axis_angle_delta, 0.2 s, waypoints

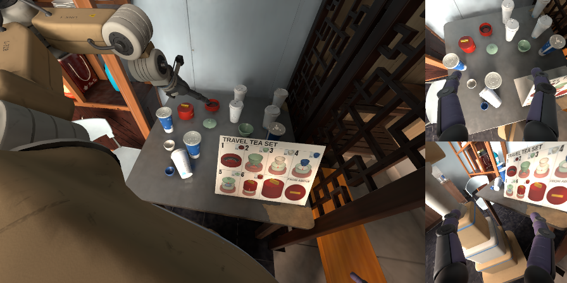R 219 -240 1016, 11 95 -27, 89 -22 -40, 126, tips 0 -74 146, 0 74 147. L 408 429 1165, 60 18 -78, 30 -95 2, 126, tips 0 74 146, 0 -74 147. Base. Camera 71 46 1525, 49 39 -78, 62 -78 0

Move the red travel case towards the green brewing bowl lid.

right position: 0.1 0.0 0.0; thumb: 0.0 0.0 0.0; index: 0.0 0.0 0.0
left position: 0.1 0.0 0.0; rotation: -0.99 -0.14 0.10 0.5; thumb: 0.0 0.0 0.0; index: 0.0 0.0 0.0
base: 0.5 3.7 -6.6
